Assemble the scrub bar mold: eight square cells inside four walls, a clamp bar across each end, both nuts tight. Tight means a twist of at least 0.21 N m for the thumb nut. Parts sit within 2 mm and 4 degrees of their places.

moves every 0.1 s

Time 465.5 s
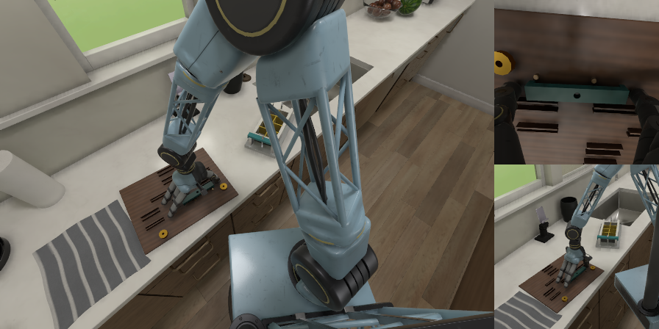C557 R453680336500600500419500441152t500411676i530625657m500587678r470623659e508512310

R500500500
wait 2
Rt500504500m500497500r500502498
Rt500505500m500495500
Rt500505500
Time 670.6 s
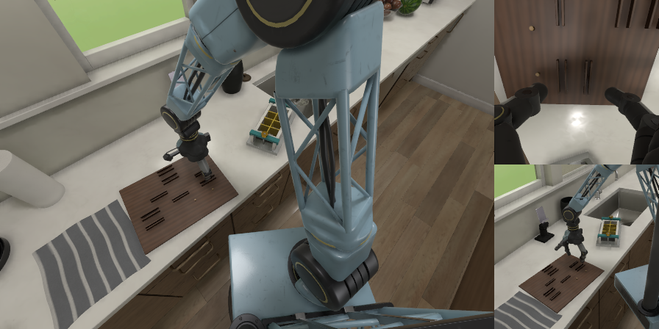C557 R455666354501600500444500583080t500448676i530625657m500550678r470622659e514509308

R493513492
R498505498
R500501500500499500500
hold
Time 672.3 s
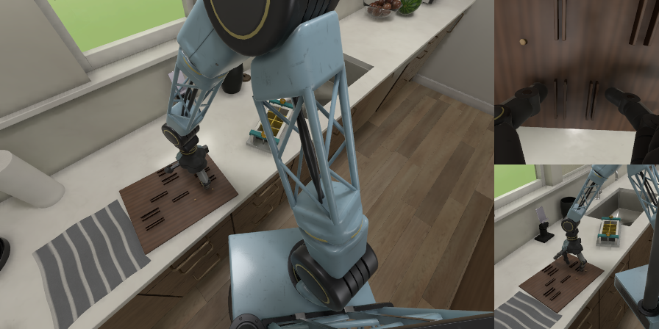C557 R453678352501600500442500581080t500448676i530625657m500550678r470622659e507514313

R500505500
R500506500
R500506500
R500505499
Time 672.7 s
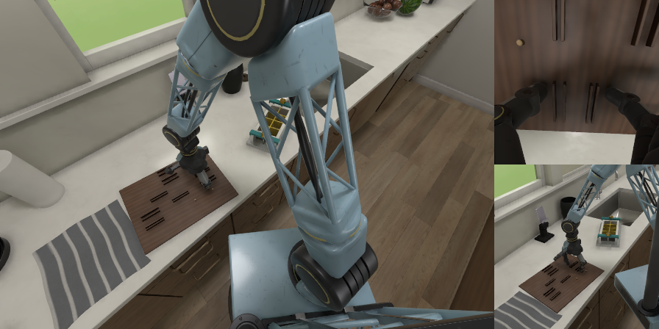C557 R453680353500600500442500581079t500448676i530625657m500550678r470622659e506515314

R501499499
R500499500
hold
hold
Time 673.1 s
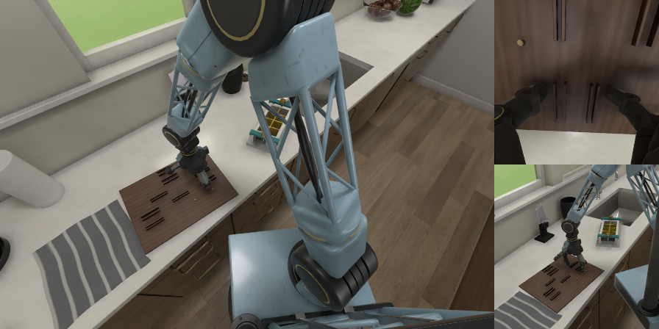C557 R453679352501600500442500581080t500447676i530625657m500551678r470622659e506515314

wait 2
Rt500503500m500496500r500502498
Rt500505500m500495500
Rm500495500
Rt500505500m500495500r500503497
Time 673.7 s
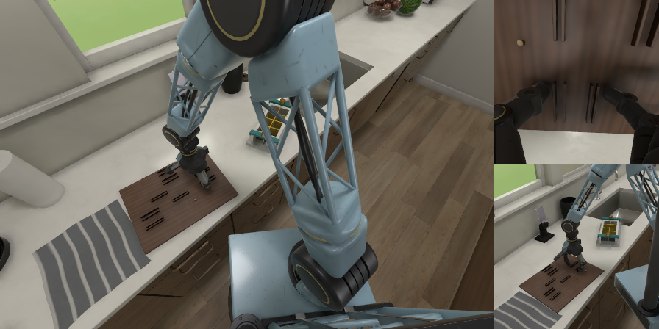C557 R453679352501600500442500581072t500451676i530625657m500546678r470621660e506515314

Rt500505500m500495500
Rt500505500m500495500
Rt500505500m500495500
Rt500500499m500495500
Rt500501499m500499500
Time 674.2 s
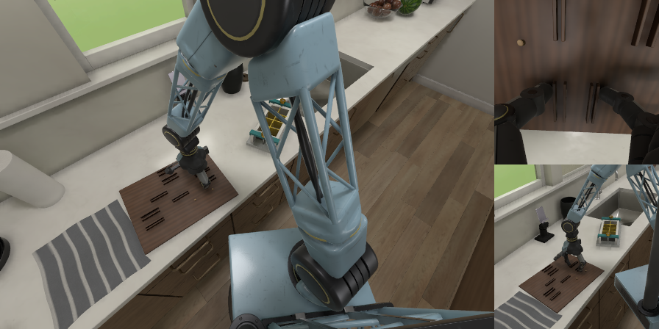C557 R453679352501600500442500581064t500454676i530625657m500541678r470621660e507515314

Rt500508498i500498502m500489498r500502498
Rt500516497i500494505m500479495r500499501
Rt500522496i500493506m500470492r500495504
Rt500520496i500492506r500493506
Rt500521496i500492506m500470492r500492506
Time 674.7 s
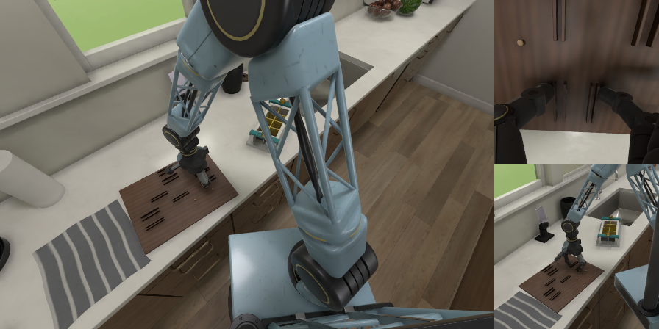C557 R453679352501600500442500581059t500457675i530618663m500540678r470617664e506515314

Ri500492506r500493505
Ri500492505r500495503
Ri500492505
Ri500492505r500501499
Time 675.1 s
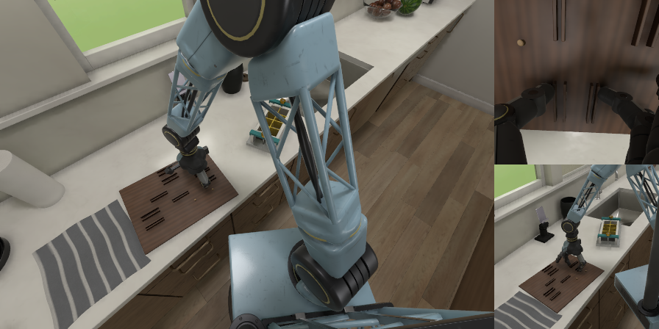C557 R453679352501600500442501581059t500457675i530608669m500539678r470605672e506515314

R501500500i500492505
R502500501i500492504
R503500503
R505500506500499501500
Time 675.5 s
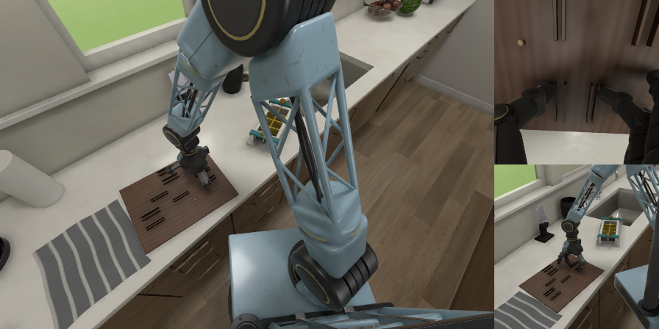C557 R454679353501600500442500581059t500457675i530599675m500540678r470603673e507515315

R508500509i500496502
R510500511500499500500
R510500511500499500500
R510500511500498500500
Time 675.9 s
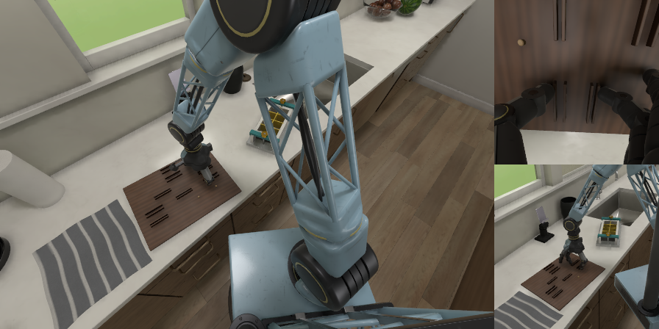C557 R457679356500600499441501580059t500457675i530595676m500540678r470603673e509515316

R510500511
R511500512501498500500
R510500512
R510500512501498500500
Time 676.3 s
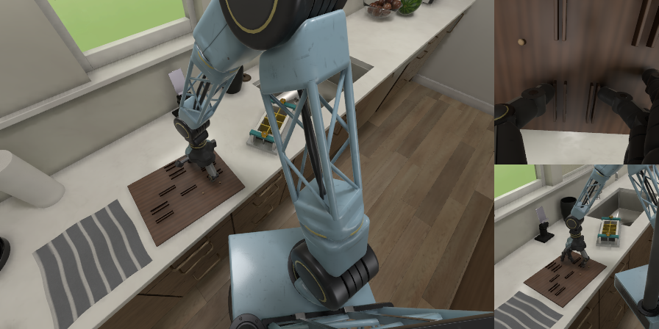C557 R460679360500600500439500579059t500457675i530595676m500540678r470603673e511515318

R510500512500498500500
R510500511
R510500511500498500500
R510500511
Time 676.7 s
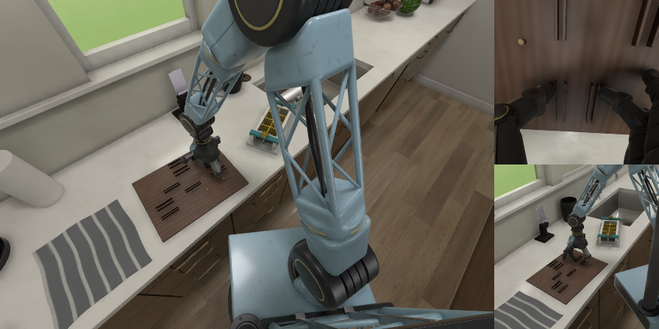C557 R464679364500600499438501578059t500457675i530595676m500540678r470603673e514516320

R510500512501498500500
R510500512
R510500511501498500500
R510500511
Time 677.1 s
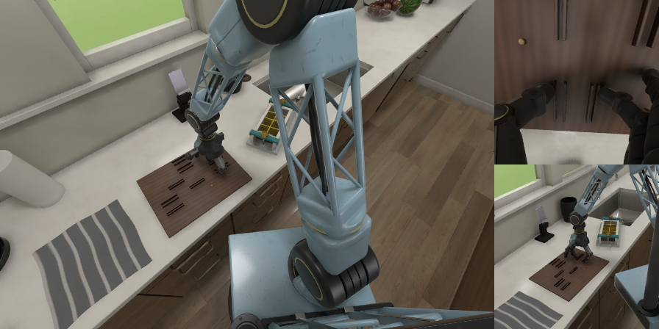C557 R467679368500600499436501577059t500458675i530595676m500540678r470603673e516516322

R509500510500498500500
R508501508
R505501505
R503501503
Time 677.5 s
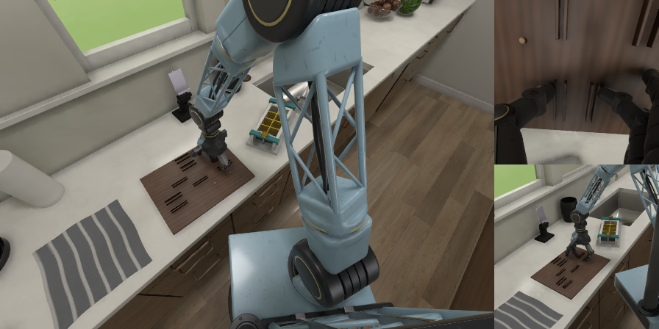C557 R470679371501600499435501576058t500458675i530595676m500540678r470603673e517516324

hold
R501501502501499501500
R501501501
hold
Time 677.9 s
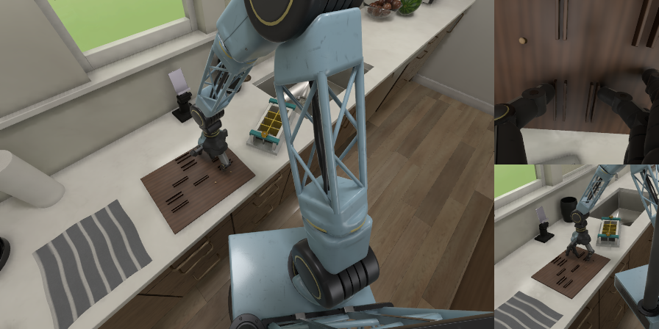C557 R470679372500600499435501576058t500458675i530595676m500539678r470603673e518516324

hold
Rt500510499m500484497r500503499
Rt500499500m500499500r500501500
Rm500501500
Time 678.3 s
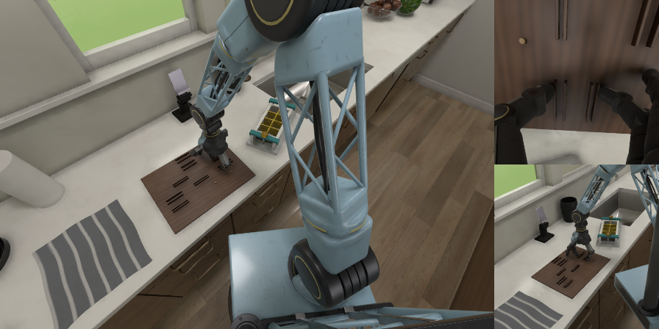C557 R470679372500600500435500576061t500457676i530595676m500541678r470605672e518516323

Rt500499500
Rm500501500
Rt500499500i500502499m500501500r500502499
Rt500495500i500505497m500504500r500505497
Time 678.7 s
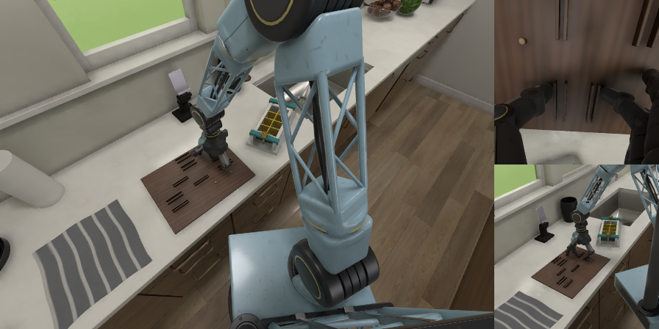C557 R470679372500600500435500576064t500455676i530595676m500543678r470603673e518516323

Rt500491500i500517491m500508500r500509494
Rt500491500i500519489m500508500r500514490
Rt500495500i500518488m500505500r500510493
Rt500499500i500512491m500501500r500513489
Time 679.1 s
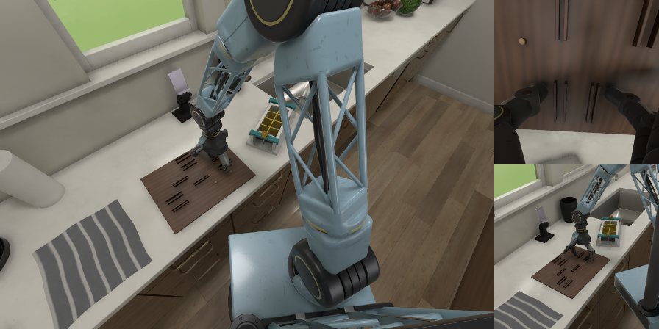C557 R470679372500600500434500576079t500448676i530615665m500550678r470615665e518516323

Ri500510492r500509492
Ri500507494r500507494
R500499500i500505496r500505496
R500496500
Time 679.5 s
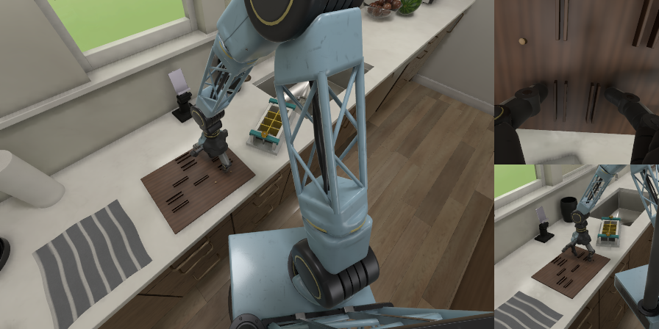C557 R470679372500600500434500576078t500448676i530624657m500550678r470624658e518516323

R500489500r500501499
R501479500
R500469500
R500460500r500502498
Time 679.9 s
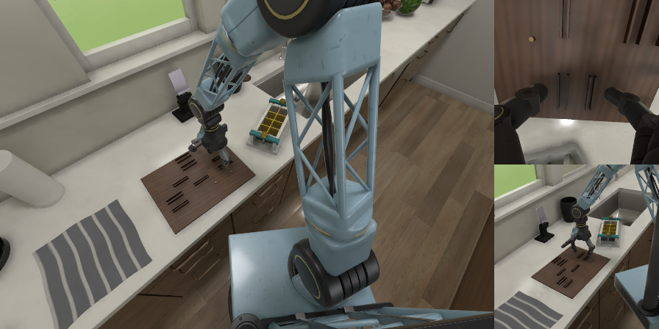C557 R470670372500600500435500576078t500448676i530625657m500550678r470622659e521513319

R500455500
R500453500
R501453500
R500453500
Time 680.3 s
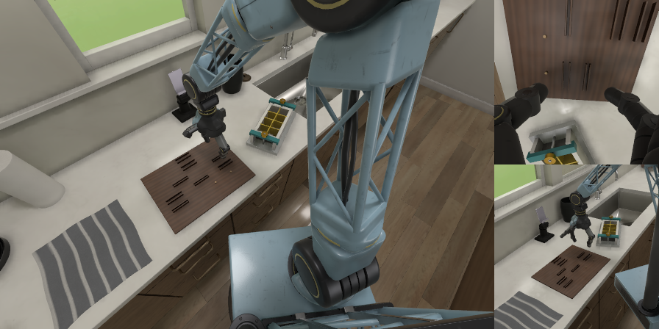C557 R471651372500600500435500576078t500448676i530625657m500550678r470622659e527506307

R500453500
R500454500
R500458500
R500464500
